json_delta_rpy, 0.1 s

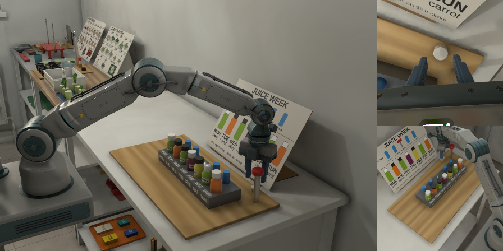R 662 -286 907, 0 -1 -100, 44 -90 1, 44. Base. Camera -107 -1207 1576, 45 80 -38, 87 -49 1

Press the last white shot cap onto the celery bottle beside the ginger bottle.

{"arm": {"position": {"x": 0.2, "y": -0.4, "z": -0.4}}}
